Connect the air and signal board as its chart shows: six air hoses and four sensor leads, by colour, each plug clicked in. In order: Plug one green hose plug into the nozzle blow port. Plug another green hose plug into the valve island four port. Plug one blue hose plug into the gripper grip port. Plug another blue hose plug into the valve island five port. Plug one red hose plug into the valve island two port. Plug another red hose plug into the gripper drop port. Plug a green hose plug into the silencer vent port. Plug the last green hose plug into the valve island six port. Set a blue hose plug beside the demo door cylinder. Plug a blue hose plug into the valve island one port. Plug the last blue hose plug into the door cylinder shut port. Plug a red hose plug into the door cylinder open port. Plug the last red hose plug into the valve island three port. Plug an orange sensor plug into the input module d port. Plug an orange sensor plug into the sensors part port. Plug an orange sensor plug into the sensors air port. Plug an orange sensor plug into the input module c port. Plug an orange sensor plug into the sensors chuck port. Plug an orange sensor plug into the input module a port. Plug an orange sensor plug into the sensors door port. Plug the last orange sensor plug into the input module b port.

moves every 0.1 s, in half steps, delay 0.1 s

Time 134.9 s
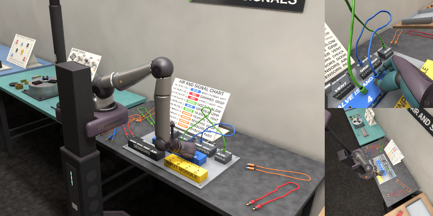C524 R539714607514561578598500482002t516537624i516562626m507545563r490543556l478542551e500598577

Rt500491500i500505500m500499503r500498502l501499502
Ri500505499m500500504r500499504l500499503
Ri500501500m499499507r500498507l501498506
Ri500499500m499500506r500500504
R497488492i500498500r500500502l500500503
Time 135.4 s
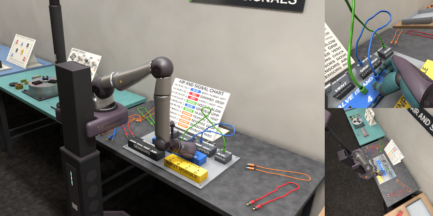C524 R539714607514561578598500482014t516528624i515568625m507545568r490542560l478540554e500598577

R493470481m500500502r500500502l500500502
R491440469m500500502
R490410461r500500502
R493388465496502501500m500500502r500500502l501500501
R498378476488506502500
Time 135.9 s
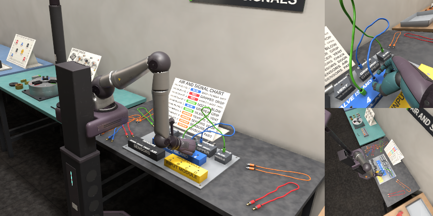C524 R538706603515562577598500482013t516527624i515567625m506544573r490541564l478539558e496590577

R505396481479512505500m500499501r500499501
R513432480469516507500
R518466475461520510500r500499501
R522484470459520512500
R521490468458520515500
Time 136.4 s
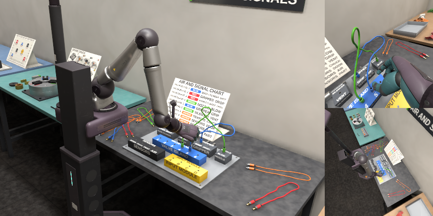C524 R539688597518574565596500473013t516527624i515567625m506543574r490540566l479540559e483569590

R523494466458522515500t499500500
R523494466460522514500
R523496468462520516500
R520496473466518515500
R517496477472516512500
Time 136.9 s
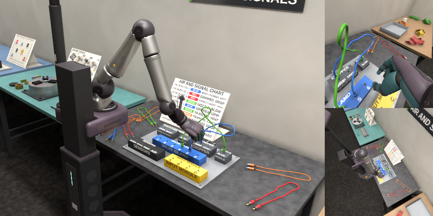C524 R545687589517591538591500458013t515527624i515567625m506543574r490540566l479540559e479563602

R514496484477512510500
R510498486483508509500
R507498491489506506500
hold
hold
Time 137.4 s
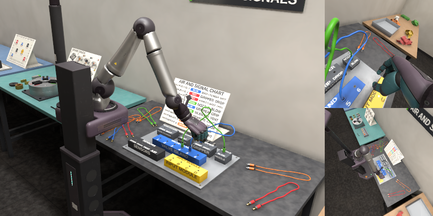C524 R548687584512597521587500451013t515527624i515567625m506543574r490540566l479540559e480562610

hold
hold
B500496500
B500485500
B500471500
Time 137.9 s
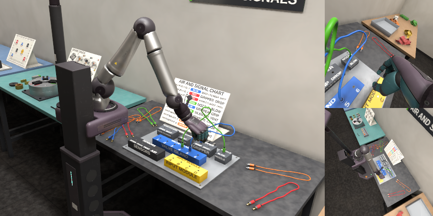C524 R548687584512597520587500450013t515527624i515567625m506543574r490540566l479540559e480562611

B500458499
B500448499
B500442499
B500440499
B500443499
